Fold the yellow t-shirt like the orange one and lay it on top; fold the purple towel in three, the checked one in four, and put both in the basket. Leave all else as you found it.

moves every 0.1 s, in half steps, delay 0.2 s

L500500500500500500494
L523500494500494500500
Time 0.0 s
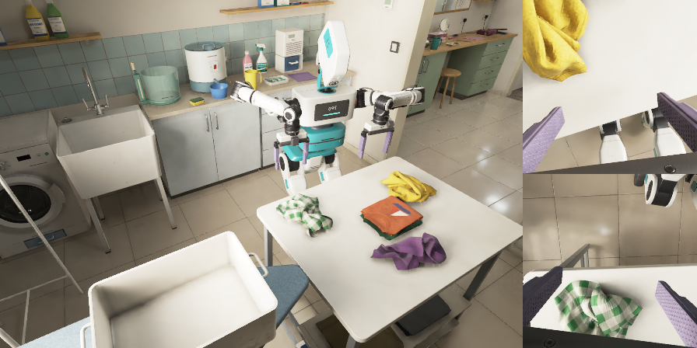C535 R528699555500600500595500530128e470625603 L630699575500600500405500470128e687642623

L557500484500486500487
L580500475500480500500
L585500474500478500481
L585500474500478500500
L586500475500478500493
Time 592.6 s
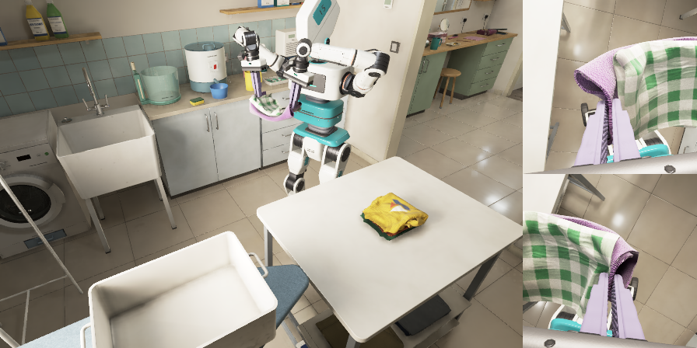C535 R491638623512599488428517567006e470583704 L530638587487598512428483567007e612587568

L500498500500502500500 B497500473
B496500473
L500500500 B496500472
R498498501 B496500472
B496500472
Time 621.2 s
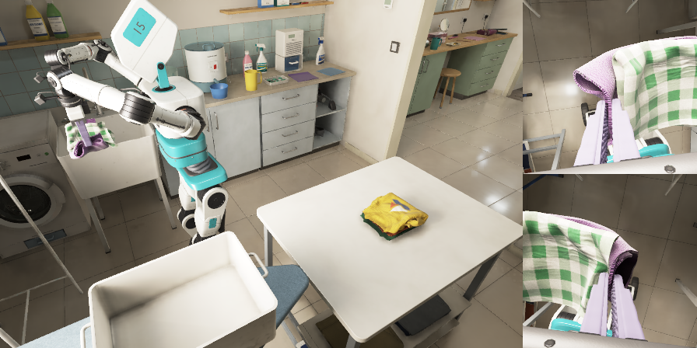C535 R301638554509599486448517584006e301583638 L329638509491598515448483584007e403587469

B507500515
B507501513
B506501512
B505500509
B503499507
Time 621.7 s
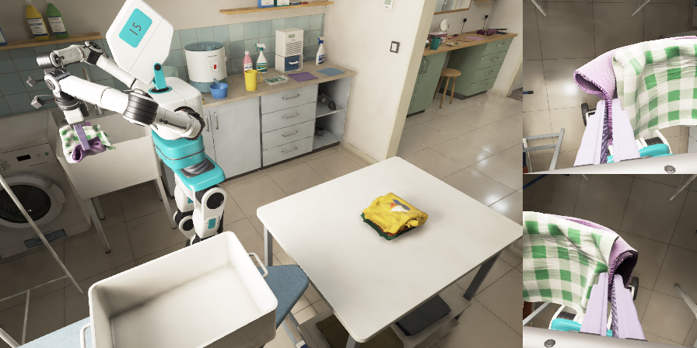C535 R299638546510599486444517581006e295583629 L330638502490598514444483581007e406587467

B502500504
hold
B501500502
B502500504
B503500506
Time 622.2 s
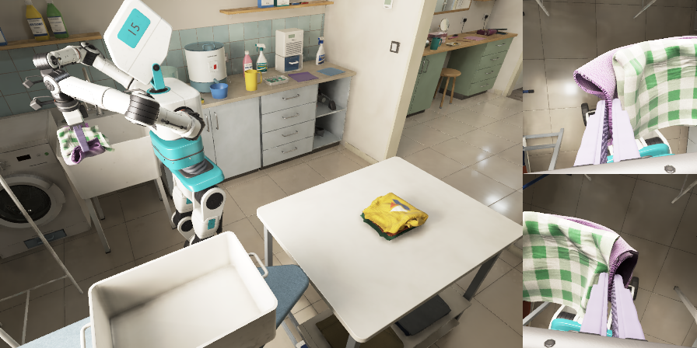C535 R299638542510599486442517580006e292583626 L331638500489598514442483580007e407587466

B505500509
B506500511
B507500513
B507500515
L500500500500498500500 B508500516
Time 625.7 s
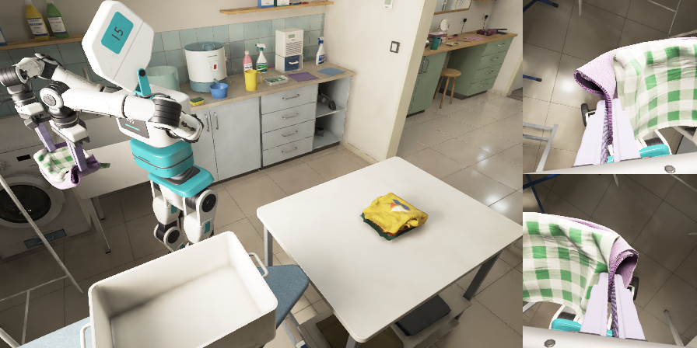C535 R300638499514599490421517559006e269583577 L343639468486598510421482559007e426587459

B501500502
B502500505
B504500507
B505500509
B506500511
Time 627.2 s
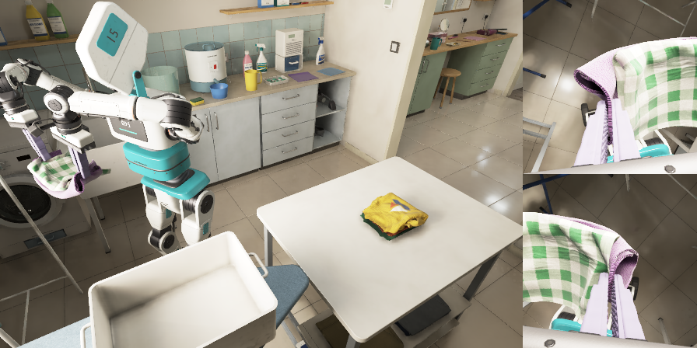C535 R304638482515599492415517549006e264583556 L350639457485598508414483549007e434587457

B504500509
B503500506
B502500503
hold
B501500502
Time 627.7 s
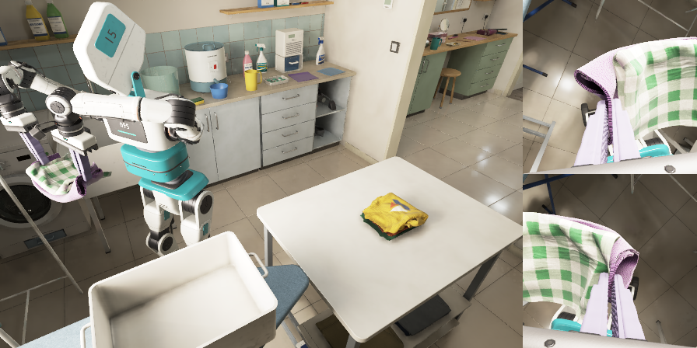C535 R306638477515599492413517546006e263583549 L353639453484598508413483545007e437587457

B502500505
B503500508
B505500510
B506500512
B507500513
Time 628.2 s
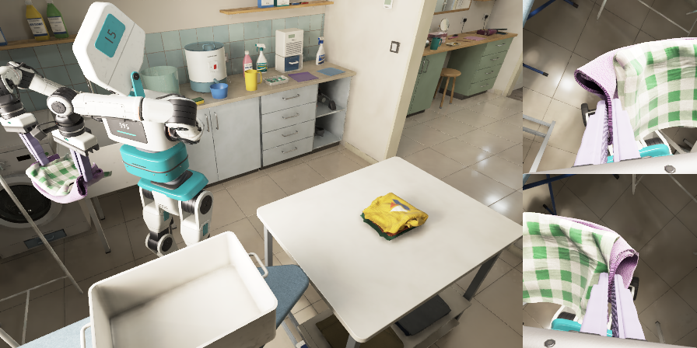C535 R307638475515599492412517544006e263583547 L354639452484598507412483544007e438587457

B508500515
B508500516
B508500517
B509500517
B509500516
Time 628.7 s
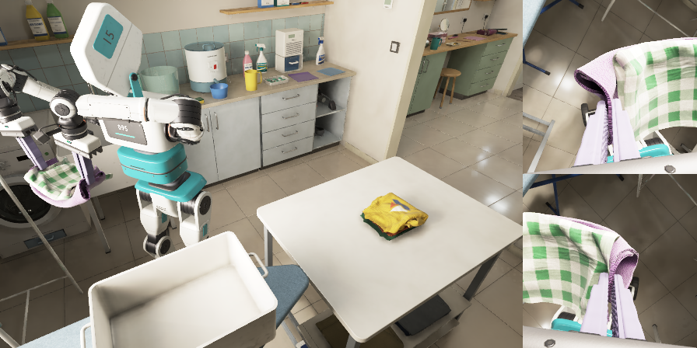C535 R310638468516599493410517540006e262583537 L358639447484598506410483539007e442587457

B508500515
B507500514
B506500513
B505500511
B504500508
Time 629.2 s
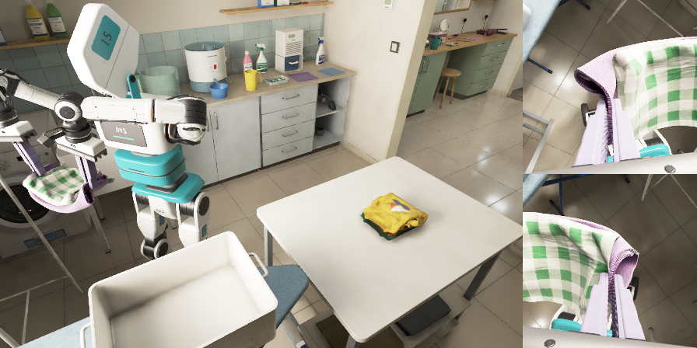C535 R313638460516599494408517534006e261583527 L363639442483598506408483534007e446587457

B503500505
B501500503
B501500502
B501500503
B503500505
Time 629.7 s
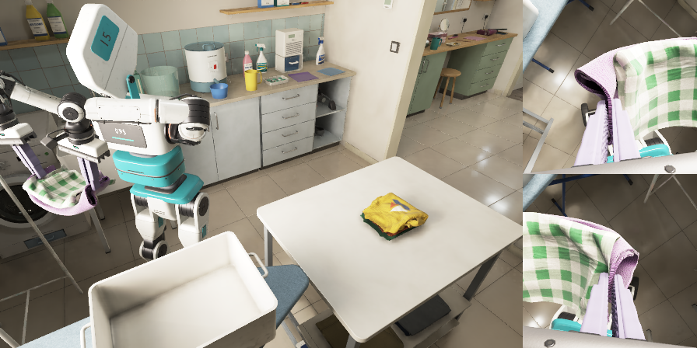C535 R315638457516599495407517532006e261583522 L365639440483598505407483531007e448587457

B504500507
B505500510
B506500512
B507500514
B508501515
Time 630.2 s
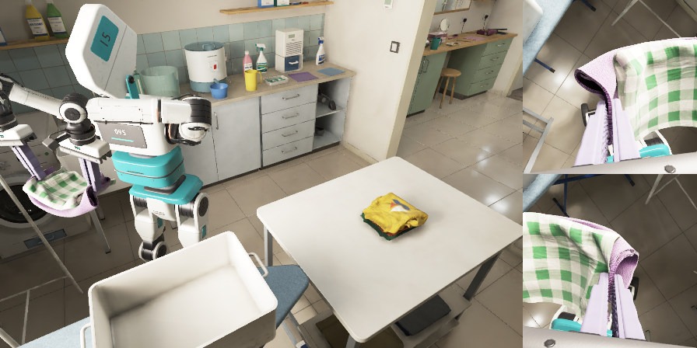C535 R316638454517599495406517530006e262583518 L367639439483598505406483529007e449587457

B508501516
B508500517
B508500517
B509500516
B508500515
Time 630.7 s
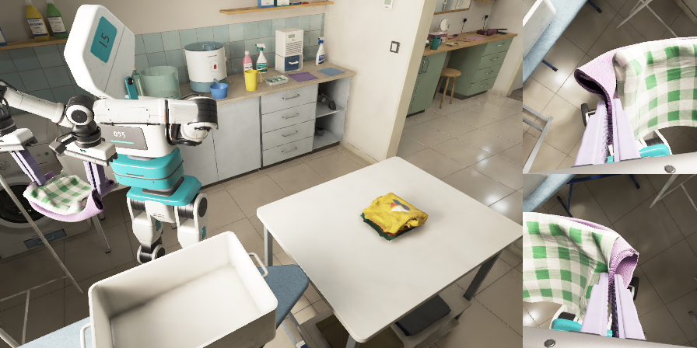C535 R321638447517599496404517524006e262583507 L373639434483598504404482524007e453587458

B507500514
B506500512
B505500510
B504500508
B503500505
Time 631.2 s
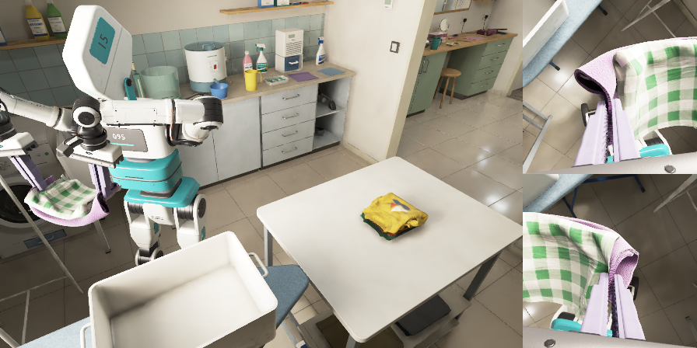C535 R325638441517599497403517519006e264583497 L377639431483598503403483519007e457587458

B501500503
hold
B501500503
B503500505
B505500508
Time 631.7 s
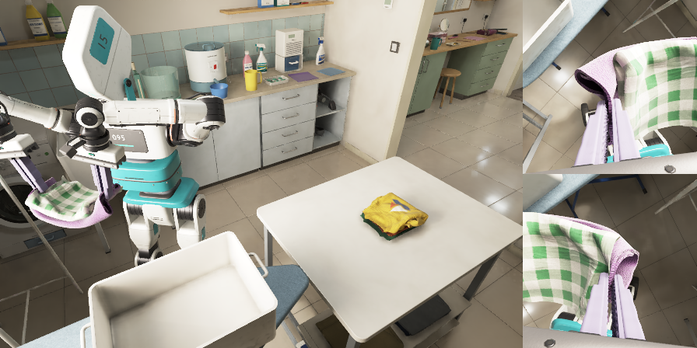C535 R327638438517599497403517517006e264583494 L379639430483598502403483517007e458587459

B506500511
B506500513
B507500514
B508500515
B508500516
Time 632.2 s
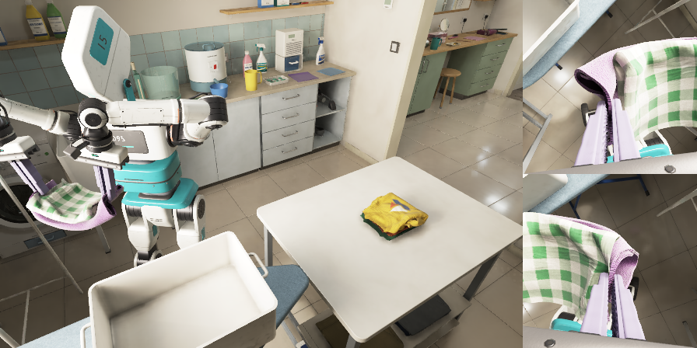C535 R330638434517599498402517514006e265583488 L383639428483598502402483513007e460587459

B508500517
B509500517
B508500516
B508500515
B507500514
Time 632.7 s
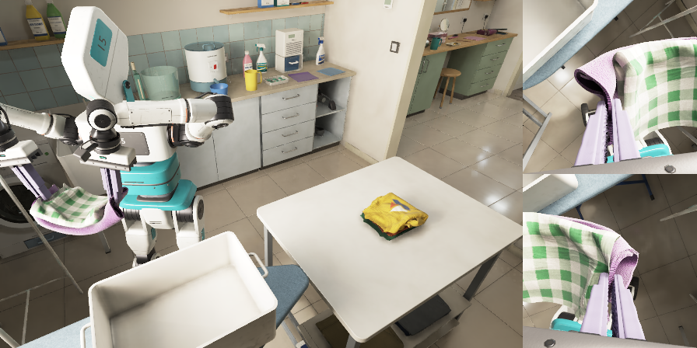C535 R335638428517599499402517508006e268583477 L388639425483598501402483508007e464587461

B506500512
B505501510
B504501507
B502500505
hold
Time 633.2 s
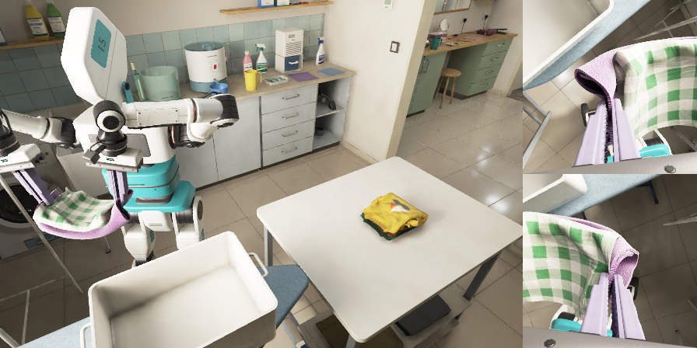C535 R341638422517599500402517503006e271583469 L394639422483598500402483503007e467587462

B501500501
B502500503
B503500506
B504500509
B505500511
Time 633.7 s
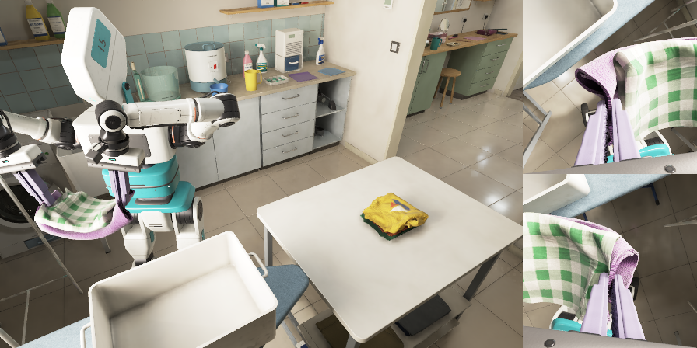C535 R342638421517599500402517502006e271583467 L395638421483598500402483501007e468587462

B507500513
B508500514
B508500515
B508500516
B508500517
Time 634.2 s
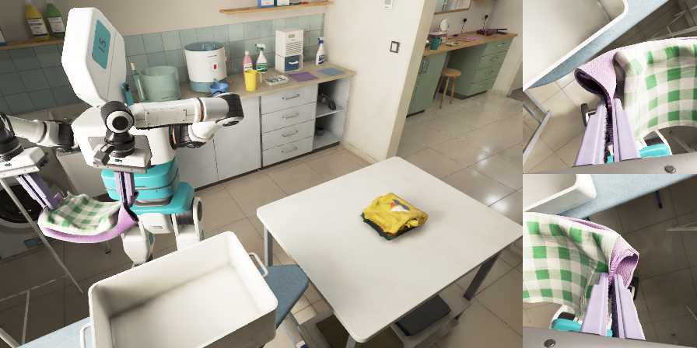C535 R347638417517599501402517498006e274583459 L400639419483598499402483497007e471587463

B508500517
B508500516
B508500515
B507500513
B506500511
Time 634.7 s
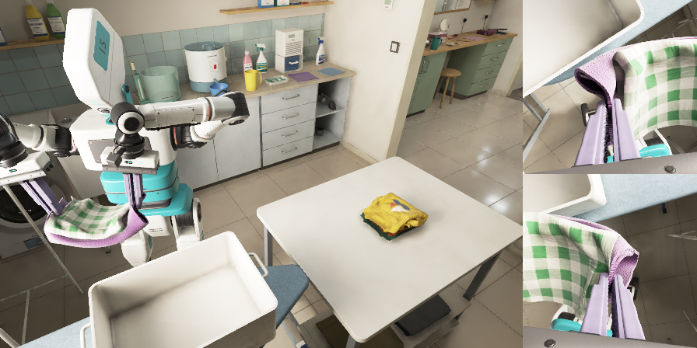C535 R353638412517599502402517492006e278583449 L406639417483598498402483492007e475587465

B505500510
B503500508
B502500505
hold
B501500501
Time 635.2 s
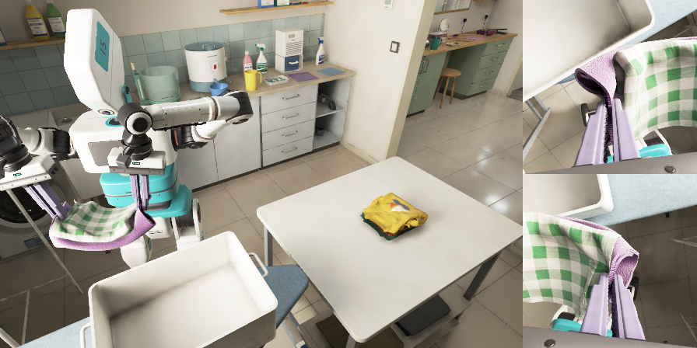C535 R358638408517599503402517488006e282583442 L411639415483598497402482487007e477587467

B502500503
B503500507
B505500510
B507501512
B508501515
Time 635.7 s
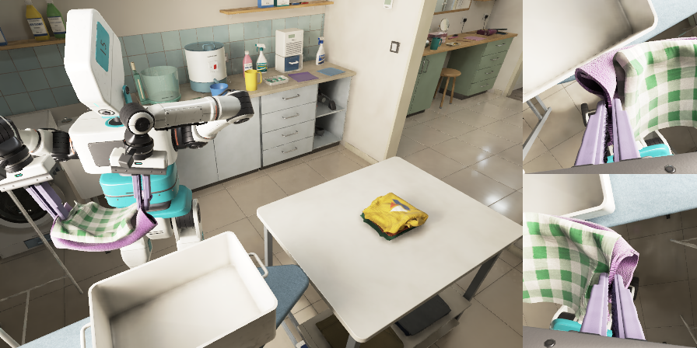C535 R360638407517599503402517486006e283583440 L412639415483598497403483486007e478587467

B509500518
B510500520
R500500500500498500500 B511500521
B511500523
L503500500 B512500525
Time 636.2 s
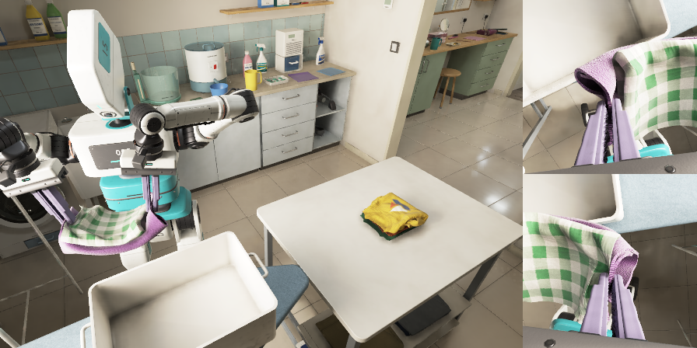C535 R367638402517599504404517480006e288583431 L419638413483598496404483480007e481587469

B513500526
B514500527
B514501528
B514501528
B514500528
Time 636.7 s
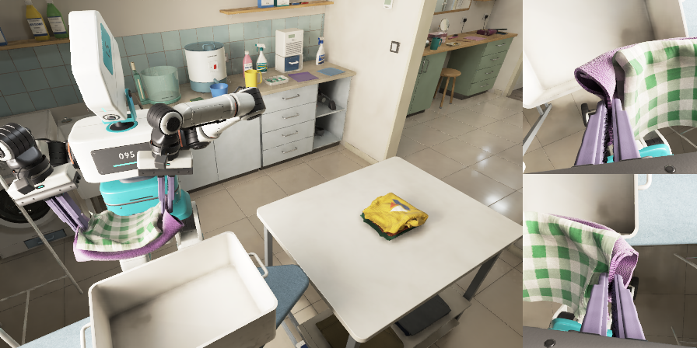C535 R379638395516599506406517470006e298583416 L430638412483598494406483471007e487587473

B514500527
B514500526
B513501526
B512501525
B511500523
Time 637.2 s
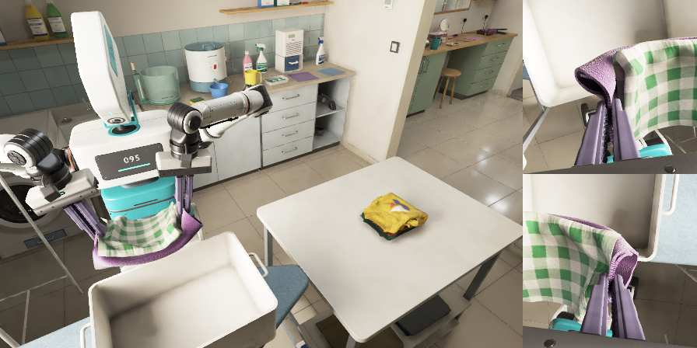C535 R392638390516599507409517462006e310583402 L441638411484598493409483462007e492587478

B511500521
B510500519
B509500517
L500500500 B507500515
B506500512
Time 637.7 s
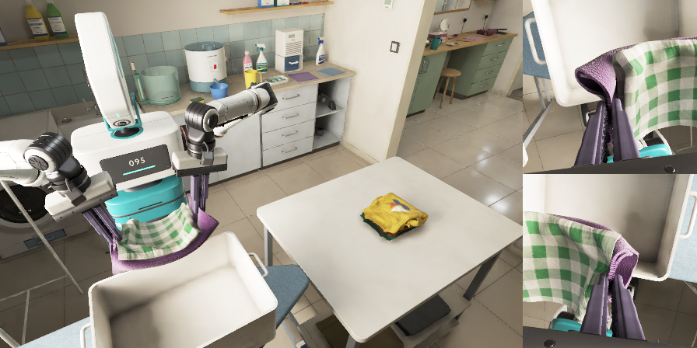C535 R404638386515599508413517454006e321583391 L451638411485598491413483454007e496587483

B504500509
B503500506
hold
hold
hold
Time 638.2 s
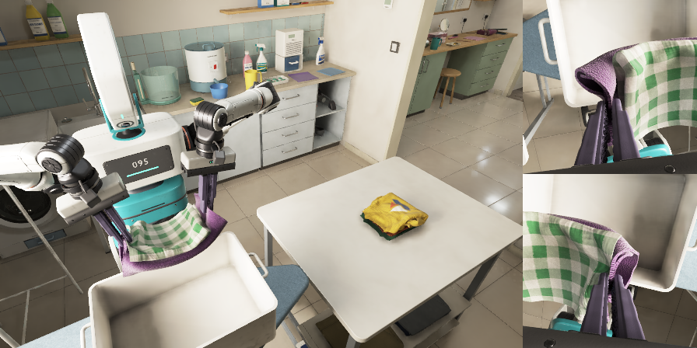C535 R411638385515599509415517450006e327583386 L456639412485598491415482450007e497587485

hold
hold
hold
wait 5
R504502486498500501500 L506502485502500499500
R507506471 L508506470
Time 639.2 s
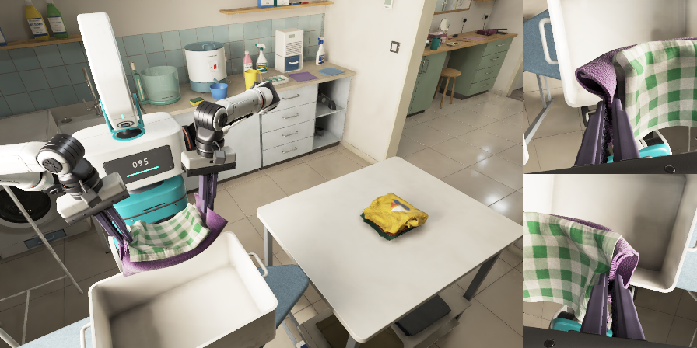C535 R411638385515599509415517450006e327583386 L456639412485598491415483450007e497587485

R509508464500502503500 L510508463502500499500
R507508465500502503500 L510506463502500496500
R509506467497500503500 L512506464
R509506467 L509506464500502497500
R509508467497502503500 L509506464502502499500
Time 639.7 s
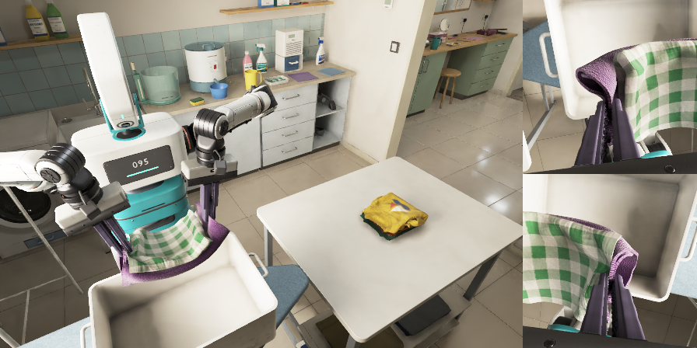C535 R413640377513599508415515450006e330584385 L459640404487599492415485450007e495588478

R509508467 L510506463503500497500
R509506467497502503500 L512506464502500496500
R507508468 L510510465e480500473
R505518472497500503500 L508520470500502497500
R505532478497500503500 L505530475
